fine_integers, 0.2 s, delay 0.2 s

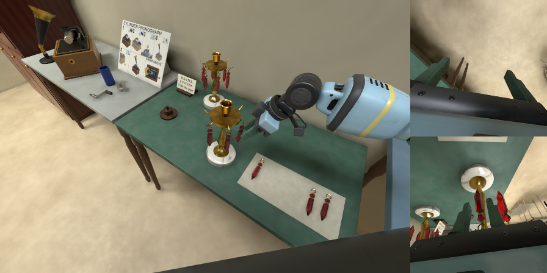R 543 -205 172, 25 43 -87, -87 50 0, 31. L 399 420 328, 0 0 -100, 0 100 0, 110. Base. Camera 175 -12 586, 66 -10 -75, -15 -99 0
54256,-20472,17152,-13338,23085,3572,3109,39934,42047,32826,-35,31412,-7,11000,0,0,0

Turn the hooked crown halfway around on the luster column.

53438,-21825,18316,-13336,23105,3566,3109,39935,42045,32827,-44,31411,-2,11000,-9,4,-2
